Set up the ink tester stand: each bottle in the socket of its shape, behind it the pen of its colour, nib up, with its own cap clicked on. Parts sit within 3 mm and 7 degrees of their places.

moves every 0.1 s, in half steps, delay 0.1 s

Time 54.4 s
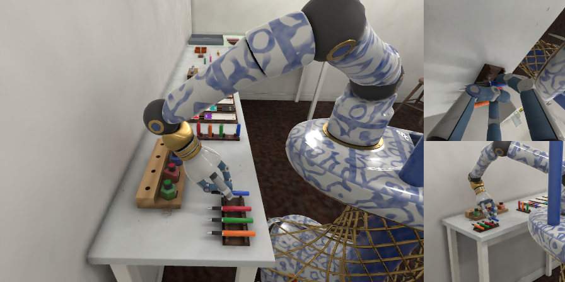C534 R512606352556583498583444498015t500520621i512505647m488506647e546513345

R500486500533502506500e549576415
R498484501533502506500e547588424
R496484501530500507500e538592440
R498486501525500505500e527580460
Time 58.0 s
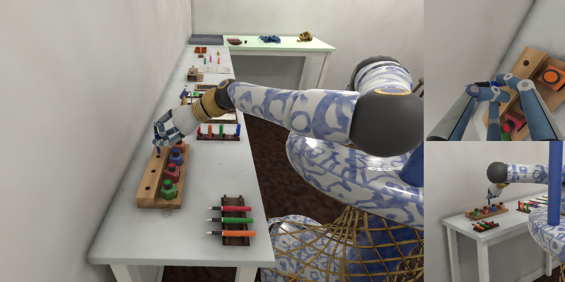C534 R462590388418557507557582493015t500520621i512505647m488505647e563539321

hold
hold
hold
R499500498
hold
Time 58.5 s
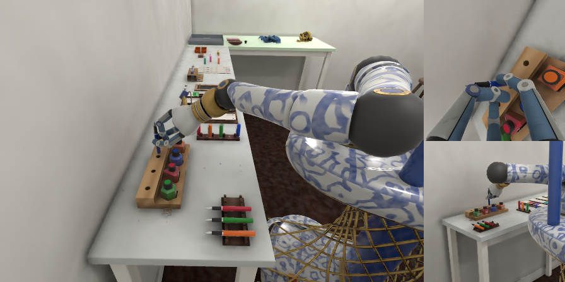C534 R462591388418557507557582493015t500520621i512505647m488505647e563539321

hold
hold
R500502492496502501500
R499504484494504502500
R500508487
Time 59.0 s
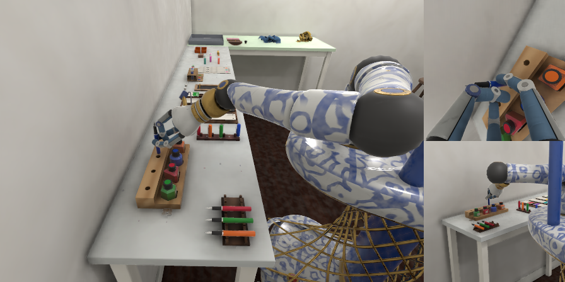C534 R462591387418557507557582492015t500520621i512505647m488505647e563539321

R501508496498502501500
R500510500
R500508500
hold
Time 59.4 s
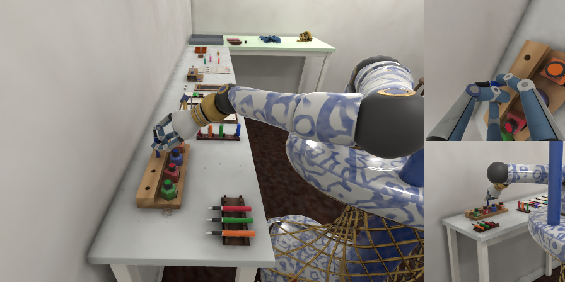C534 R462593386418557507556582489015t500520621i512505647m488505647e564539320

R500502500
hold
hold
R500504500
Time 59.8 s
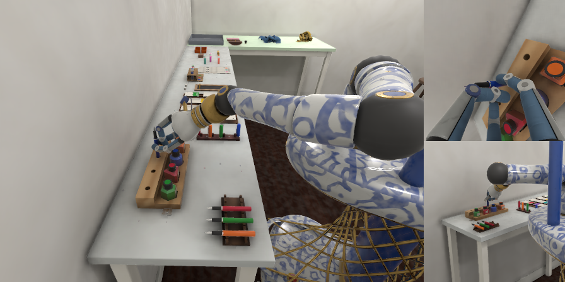C534 R462593386418557507556582489015t500520621i512505647m488506647e564540320

R500510500
R500518500
R501524502e499528498
R501522502e499526498
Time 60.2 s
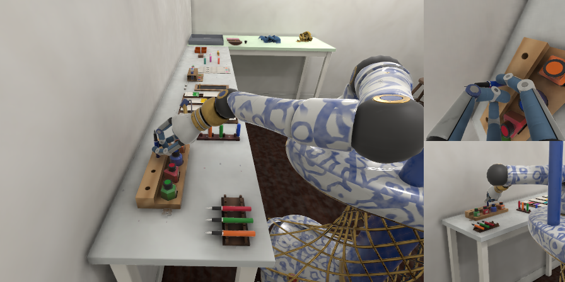C534 R462596386418557507556582489015t500520621i512505647m488506647e564541320

R500520500
R500516500
R501514502
R501506502
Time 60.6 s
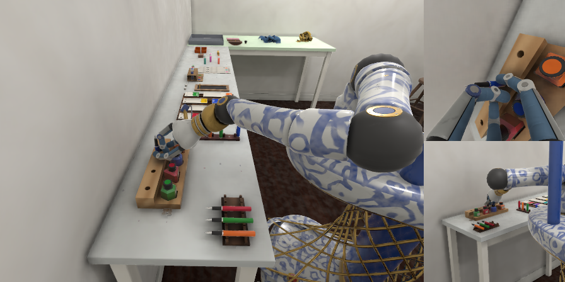C534 R462600386418557507556582489015t500520621i512505647m488506647e563546320

hold
hold
Ri507504499m493504499
hold
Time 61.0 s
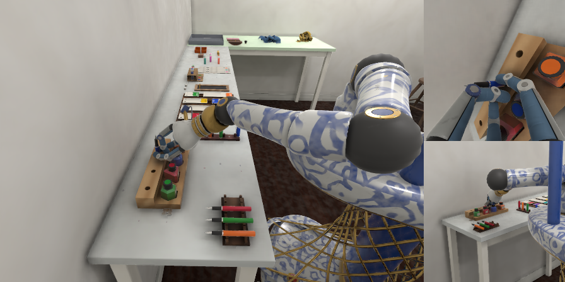C534 R462601386418557507556582489015t500520621i512505647m488505647e563546320

Ri507505499m493505499
R500500500i506504500m494504500
Ri502502501m498502501
Rt500500499i500501501m501501501
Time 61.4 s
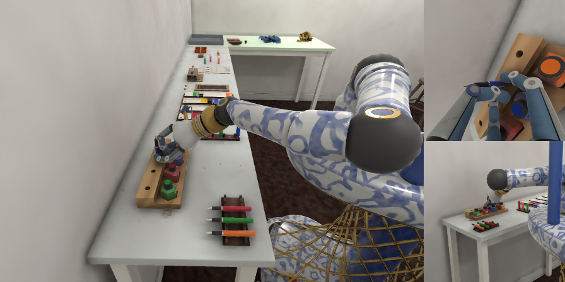C534 R462601386418557507556582489027t500520621i519510646m480510646e563546320

Rm503501502
Rt500500501
Rt500500501i499500500m501500500
hold
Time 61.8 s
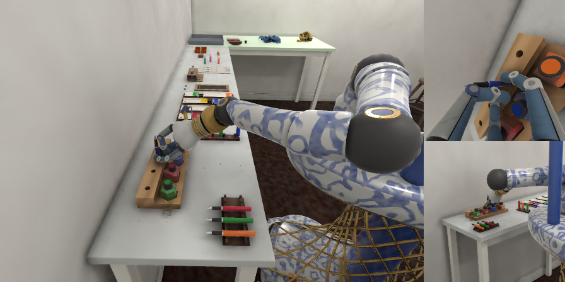C534 R462601386418557507556582489026t500520621i519510646m482511648e563546320

hold
R504482499
R512464498
R526450496500498494500e513448496
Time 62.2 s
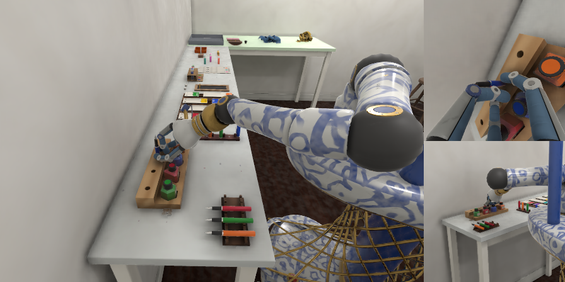C534 R463598386418557507556582489025t500520621i518510646m482511647e564545320

R539448492498498486500e518430498
R541458483497498476500e521412502
R537474472498496467500e518406511
R532486463496496461500e516412516
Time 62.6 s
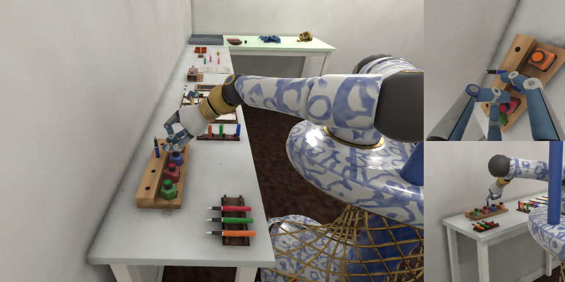C534 R471590383426567505566574489025t500520621i518510646m482511647e567532319

R532492463496496461500e515432514
R534496460496496461500
R535498459498496461500
R535500459496496459500
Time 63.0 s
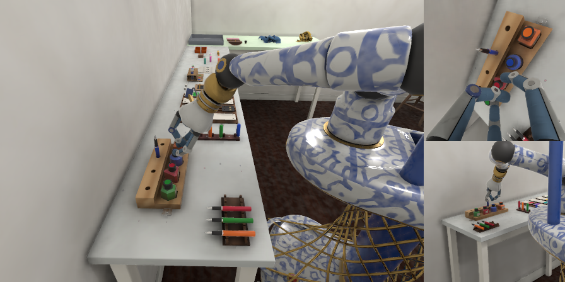C534 R479589375446584502584554490025t500520621i518510646m482511647e571517322

R534502460496496459500e494488508
R534502460496496461500e491500505
R535502459496494461500
R535502459496494459500
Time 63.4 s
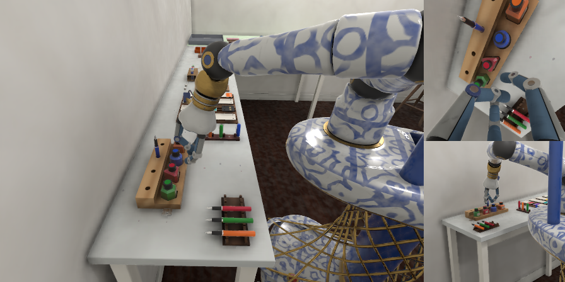C534 R487590367471596499596528492025t500520621i518510646m482511647e571513324

R534504462496496459500
R534504462496496459500
R535504459496496459500
R535504459496496461500
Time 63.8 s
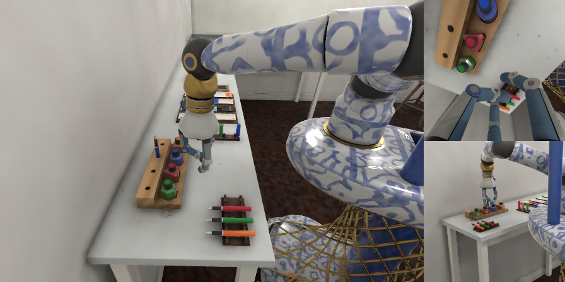C534 R495590359499600497600500495025t500520621i518510646m482511647e568513326

R537508459496496459500e473518508
R535510459494496460500
R534512460494496462500
R534516462496496461500
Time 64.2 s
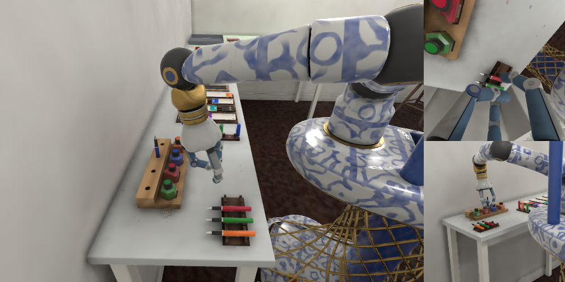C534 R504591351527596495596472498025t500520621i518510646m482511647e563516328

R533522464496496461500
R526534471494498462500
R521542479496498466500
R511542488497498478500
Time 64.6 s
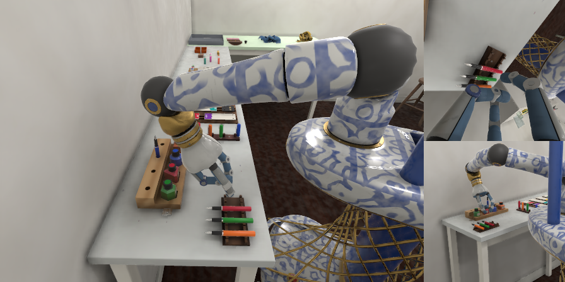C534 R511597344552585495585448501025t500520621i518510646m482511647e556521330

R505534496
R503518501
R501506502
hold
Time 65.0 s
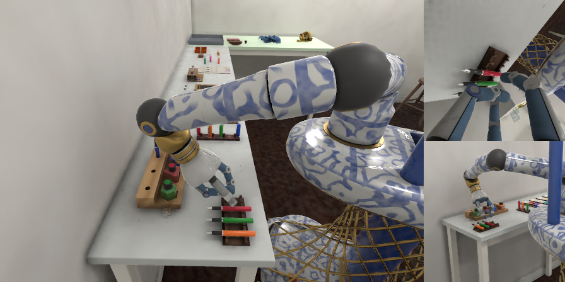C534 R512602344558581495582442502025t500520621i518510646m482511647e551527332

hold
R501512496498500501500e499512496
R500526494e497520497
R501534496498500501500e497522497
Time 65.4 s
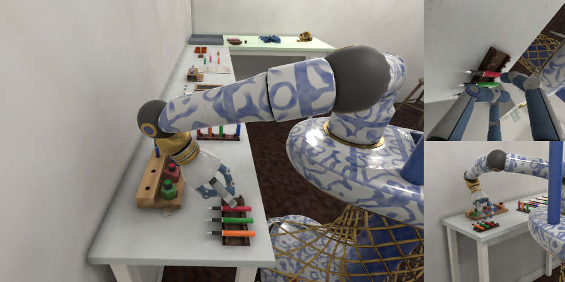C534 R512604343558581494582442503025t500520621i518510646m482511647e551528332

R501532497496500501500
R501526497
R500520500
hold
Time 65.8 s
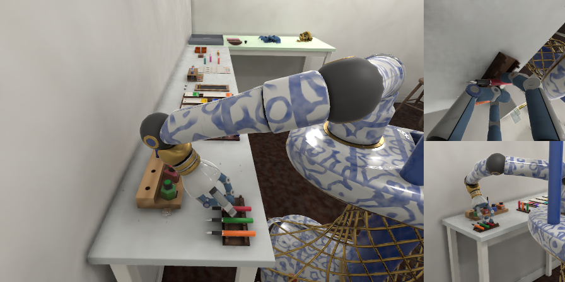C534 R512610342558581493582443504025t500520621i518510646m482511647e551532331

hold
hold
hold
R500500500i493496500m506496500
hold
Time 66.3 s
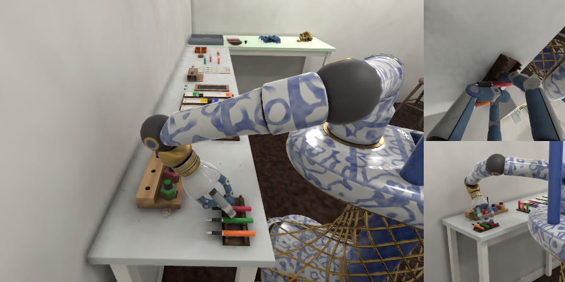C534 R512611342557582493582443504025t500520621i518510646m482511647e550532331

Ri494497500
hold
Ri498499500
Ri497499499m503499499
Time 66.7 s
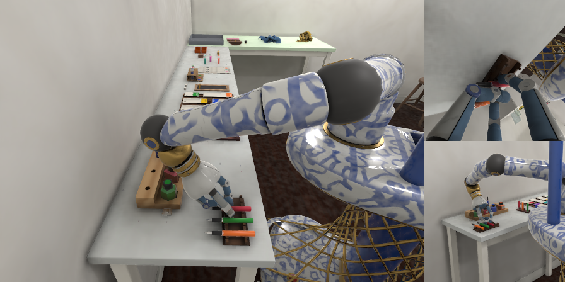C534 R512611342557582493582443504017t500520621i513507647m487507647e550532331

Ri496498499m504498498
Ri495498499m505498498
Ri495498498m505498497
Ri495498497m506498497
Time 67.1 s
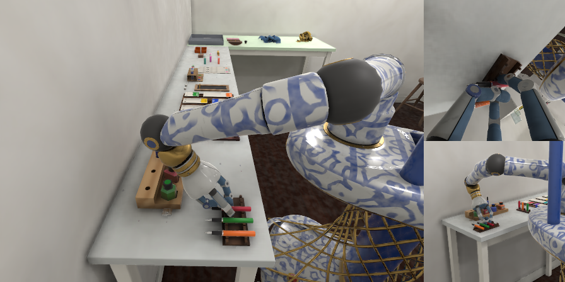C534 R512611342557582493582443504016t500520621i512507647m488507647e550532331

hold
hold
R500486500
R500472500
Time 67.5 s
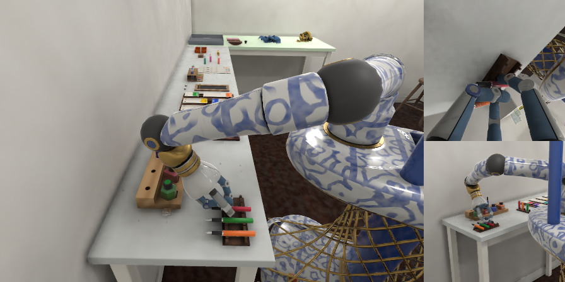C534 R512611342557582493582443504016t500520621i512506647m488507646e550532331

R500460500502500506500
R499456503502500514500
R499460503502500514500
R499472503501500510500
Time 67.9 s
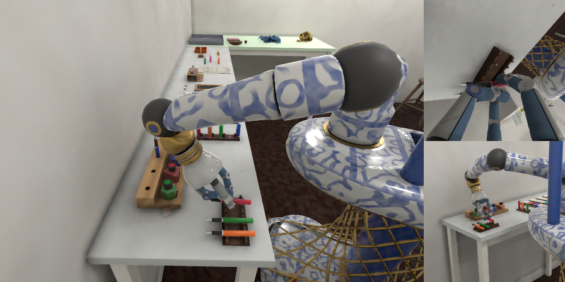C534 R512603342552585493585448503015t500520621i512506646m488506646e554526330

R497486503500500506500
R498494501
hold
hold
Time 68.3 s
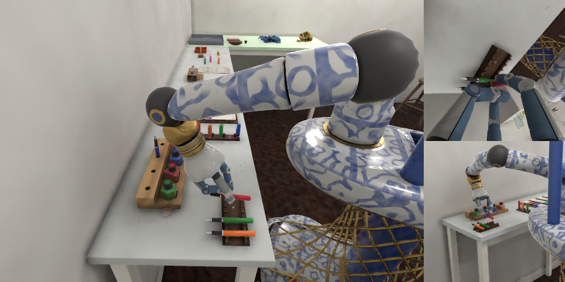C534 R511600343549587493587452503015t500520621i512506646m488506646e556523329

R486456509502500506500e507484502
R472420517503502516500e514462504
R464432524502502527500
R460468525503502535500
